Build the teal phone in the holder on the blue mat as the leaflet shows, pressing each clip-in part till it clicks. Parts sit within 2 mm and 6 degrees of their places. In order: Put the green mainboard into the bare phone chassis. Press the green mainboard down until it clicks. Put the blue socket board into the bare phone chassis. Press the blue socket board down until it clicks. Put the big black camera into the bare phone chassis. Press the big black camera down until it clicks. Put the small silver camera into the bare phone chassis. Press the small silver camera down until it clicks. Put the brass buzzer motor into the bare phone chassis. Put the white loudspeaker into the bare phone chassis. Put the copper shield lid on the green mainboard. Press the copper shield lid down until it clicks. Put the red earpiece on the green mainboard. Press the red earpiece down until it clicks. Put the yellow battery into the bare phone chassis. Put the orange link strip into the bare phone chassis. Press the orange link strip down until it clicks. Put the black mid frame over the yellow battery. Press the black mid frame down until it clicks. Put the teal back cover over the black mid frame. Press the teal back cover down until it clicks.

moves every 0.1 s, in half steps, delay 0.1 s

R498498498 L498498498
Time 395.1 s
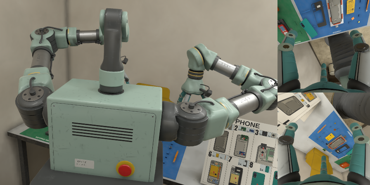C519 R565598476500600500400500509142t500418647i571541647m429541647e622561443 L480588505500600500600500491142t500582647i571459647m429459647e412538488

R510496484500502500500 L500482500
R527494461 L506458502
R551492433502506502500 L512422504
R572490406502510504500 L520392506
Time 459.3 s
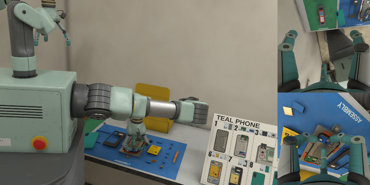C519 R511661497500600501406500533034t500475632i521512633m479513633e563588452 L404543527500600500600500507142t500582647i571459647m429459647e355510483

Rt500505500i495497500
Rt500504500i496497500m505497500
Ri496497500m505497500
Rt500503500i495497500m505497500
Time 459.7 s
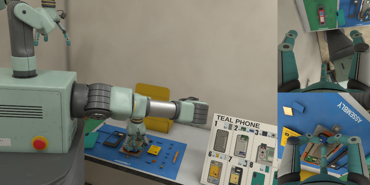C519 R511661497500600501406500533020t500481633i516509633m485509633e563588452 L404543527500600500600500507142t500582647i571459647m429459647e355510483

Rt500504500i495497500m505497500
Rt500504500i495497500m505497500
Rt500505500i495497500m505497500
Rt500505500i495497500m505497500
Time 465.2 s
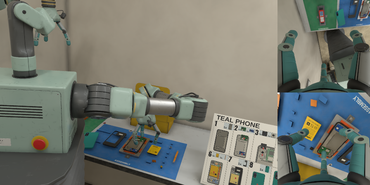C519 R525652508502599487406506533091t500447646i546527646m454527647e562586457 L404543527500600500600500507142t500582647i571459647m429459647e355510483

R554502534487500496500m500499500
R544506527492500497500t500501500i499499500m501499500
R534510520492500497500
R525514514
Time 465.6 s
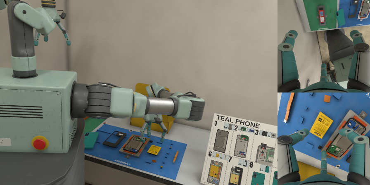C519 R533653513503598481406509532089t500448646i546527646m455527647e561587460 L404543527500600500600500507142t500582647i571459647m429459647e355510483

R515516510
R508514506
R503510500
R499506499
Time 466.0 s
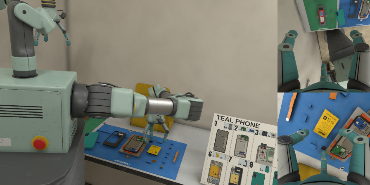C519 R536656514504598479406510532089t500448646i545527646m455526647e560588462 L404543527500600500600500507142t500582647i571459647m429459647e355509483

hold
hold
R499498499
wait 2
R499504499
R497512497
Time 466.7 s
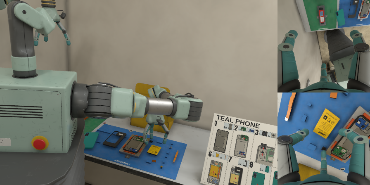C519 R536657514504598480406510532089t500448646i545527646m455526647e560588462 L404543527500600500600500507142t500582647i571459647m429459647e355509483

R497516497
R497516497
R499512499
R497510500
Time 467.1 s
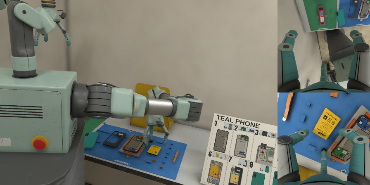C519 R535659514504598480406510532089t500448646i545527646m455526647e560589462 L404543527500600500600500507142t500582647i571459647m429459647e355510483

R500504503
R503504506m499500500
R507502510
R508502514
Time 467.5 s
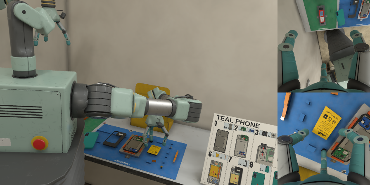C519 R536660515504598480406510532087t500448646i545527646m458526646e559590462 L404543527500600500600500507142t500582647i571459647m429459647e355510483

R508502514m496501500
R508500514
R508500511m495502501
R508500511m495502501
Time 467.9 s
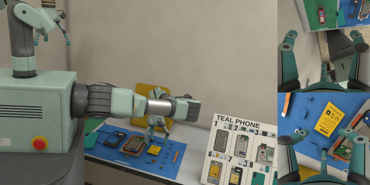C519 R537660518503598480406510532087t500448646i545527646m457525646e559590464 L404543527500600500600500507142t500582647i571459647m429459647e355510483

R508500511m495502501
R508502511
R506502509m495501501
hold
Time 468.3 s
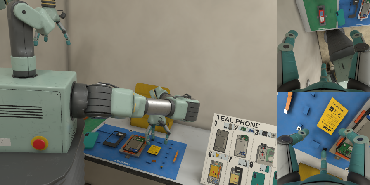C519 R539660520503598480406510532088t500448646i545527646m456526646e558590465 L404543527500600500600500507142t500582647i571459647m429459647e355510483

R500496500m495502501
R500490497
R500482497
R500474497
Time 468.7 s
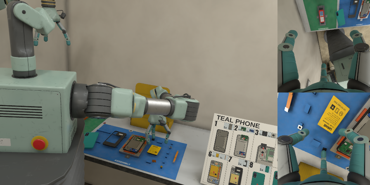C519 R539659520503598480406510532090t500448646i545527646m452527647e558590466 L404543527500600500600500507142t500582647i571459647m429459647e355510483

R499470496m501500499
R497470497m503499499
R497478497m504499499
hold
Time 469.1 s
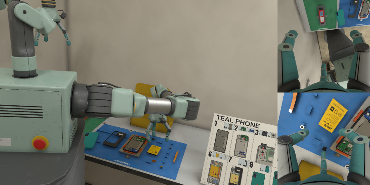C519 R539656520504598480406510532090t500448646i545527646m453527647e558588465 L404543527500600500600500507142t500582647i571459647m429459647e355509483

R499492499
hold
hold
hold
hold
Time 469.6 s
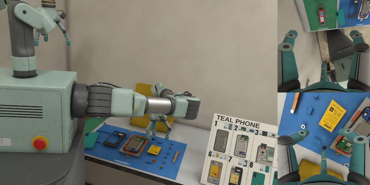C519 R539655520504598480406510532089t500448646i545527646m455526646e558588465 L404543527500600500600500507142t500582647i571459647m429459647e355509483

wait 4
R494496508503488503500t500508500i493495500m507495500
R491494520506474506500t500512496i490494496m511494496
R488492528508458509500t500512494i490494494m511494494
R490492532513448510500t500511491i489494489m511494489
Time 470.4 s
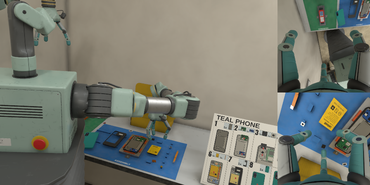C519 R538654523503598482403507522066t500459643i536521643m465521643e558588467 L404543527500600500600500507142t500582647i571459647m429459647e355509483

R490496532515442510500t500512490i489494490m510494490
R491500534517438509500t500510492i490494492m509494492
R491506531517438509500i491495496m509494496
R491512528517442509500i492495499m508495499
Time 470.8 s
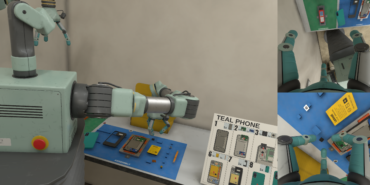C519 R537655529502600491400502491040t500472633i524514633m476514633e557588467 L404543527500600500600500507142t500582647i571459647m429459647e355509483

R493522524516450507500t500503500i495497500m504498500
R493528518514458506500t500505500i496497500m504498500
R496530510511472503500t500506500i496498500m504498500
R497528503t500505500
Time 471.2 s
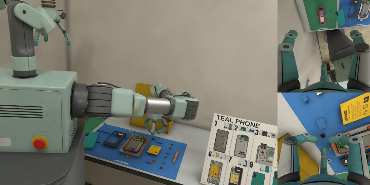C519 R536659533500600499406500467027t500476633i518510633m482510633e557590466 L404543527500600500600500507142t500582647i571459647m429459647e355509483

R497520500t500504500
R499512499t500504500
Rt500504497i492496496m507496496
Rt500502500i499500500m501500500
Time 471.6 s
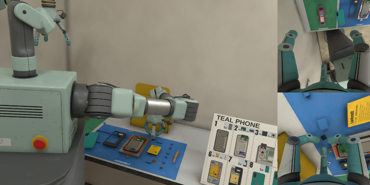C519 R536662533500600500407500464016t500482631i513508631m487508631e557591466 L404543527500600500600500507142t500582647i571459647m429459647e355509483

Ri501500500
Rm497502502
hold
hold
R497502497
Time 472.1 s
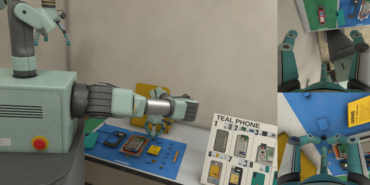C519 R536662533500600500407500464020t500482633i516509632m485509633e557591466 L404543527500600500600500507142t500582647i571459647m429459647e355509483

R499508499500498500500
R499514499
R500518497
R499518496
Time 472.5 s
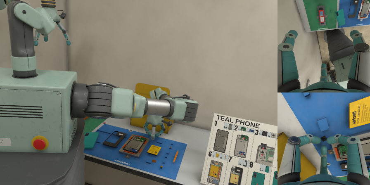C519 R536664533500600500407500464020t500482633i516509632m485509633e557592466 L404543527500600500600500507142t500582647i571459647m429459647e355509483

R497516497
R499510499
R499506499
hold
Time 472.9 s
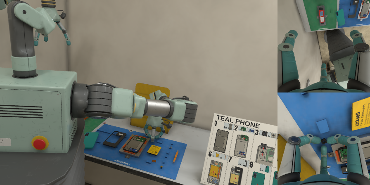C519 R536667533500600500407500464020t500482633i516509632m485509633e557593466 L404543527500600500600500507142t500582647i571459647m429459647e355509483

hold
hold
R499498499
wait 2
Rt500505500i497498500m503498500
Rt500506500i496498500m504497500
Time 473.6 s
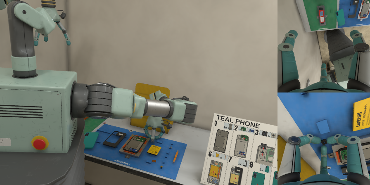C519 R536667533500600500407500464019t500483633i515509632m485509633e557593467 L404543527500600500600500507142t500582647i571459647m429459647e355509483

Ri496498500m504497500
Rt500500499i499500500m501499500
Rt500502498i497498498m503498497
Rt500503497i496498497m505497496
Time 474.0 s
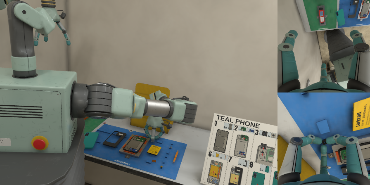C519 R536667533500600500407500464014t500486633i513507633m487508633e557593467 L404543527500600500600500507142t500582647i571459647m429459647e355509483

Rm504498497
hold
hold
hold
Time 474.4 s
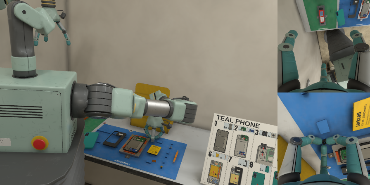C519 R536667533500600500407500464013t500486632i513507632m487508632e557593467 L404543527500600500600500507142t500582647i571459647m429459647e355510483

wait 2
R497498497
R497492497
R497486497
R500476497
R497468497
R489462497500502500500
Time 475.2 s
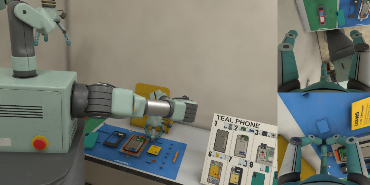C519 R536665533500600500407500464013t500486632i513507632m487508632e557592466 L404543527500600500600500507142t500582647i571459647m429459647e355509483

R477460497500504500500
R463466494500508500500
R451472493500512500500
R438482491500516500500
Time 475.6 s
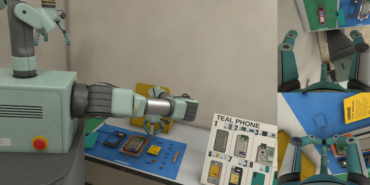C519 R532660532500600500406500467013t500486632i513507632m487508632e557591467 L404543527500600500600500507142t500582647i571459647m429459647e355509483

R428488490500518500500t500502499i497497498m503497498
R422494490500520500500
R422496490500520500500
R428498490500516500500
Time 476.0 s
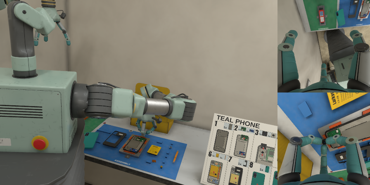C519 R519659531500600500402500478013t500486633i513507632m487508632e555592470 L404543527500600500600500507142t500582647i571459647m429459647e355509483

R438500491500512500500
R453506493500508500500
R469508494
R483508494
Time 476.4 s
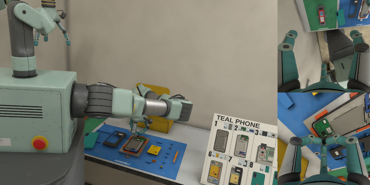C519 R512660530500600500402500482013t500486633i513507632m487508632e553595472 L404543527500600500600500507142t500582647i571459647m429459647e355509483

R492506497500502500500
hold
hold
hold
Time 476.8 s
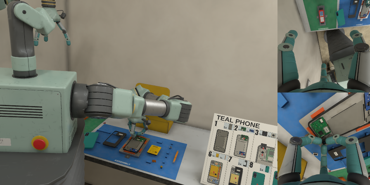C519 R512661530500600500401500483013t500486633i513507632m487508632e552596473 L404543527500600500600500507142t500582647i571459647m429459647e355509483

hold
R499500499500502500500
R499504499
R497506500500504500500
R497508500
hold
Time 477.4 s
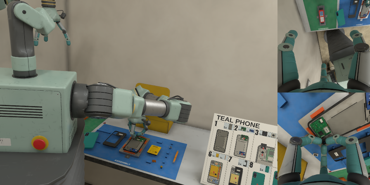C519 R512662530500600500401500484013t500486633i513507632m487508632e552596473 L404543527500600500600500507142t500582647i571459647m429459647e355509483

R497504497
hold
hold
hold
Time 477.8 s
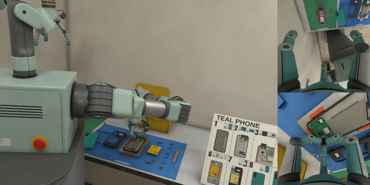C519 R511663530500600500401500485013t500485633i513507632m488507632e552597473 L404543527500600500600500507142t500582647i571459647m429459647e355509483

Rt500502499i498499499m501499499
Rt500501500i500500501m500501500
Rt500498500i501501500m499501500
Rt500497500i503502500m497502500
hold
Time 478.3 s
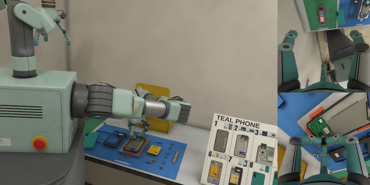C519 R511663530500600500401500485017t500483633i515508632m486508632e552597473 L404543527500600500600500507142t500582647i571459647m429459647e355510483

Ri502501500m498501500
Rt500499500
Rt500499500
R500494497
R500492497
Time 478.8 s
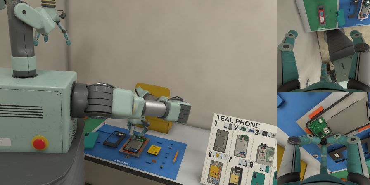C519 R511663530500600500401500485020t500482633i516508632m485509632e552597473 L404543527500600500600500507142t500582647i571459647m429459647e355509483

R499488499
R499486499
R499486499i500501500
R499488499
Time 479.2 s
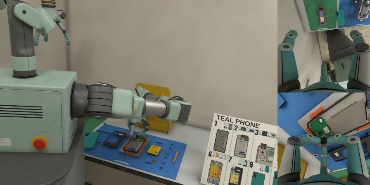C519 R511661530500600500401500485020t500482633i516508632m485509632e552596473 L404543527500600500600500507142t500582647i571459647m429459647e355509483

R499490499
hold
hold
hold
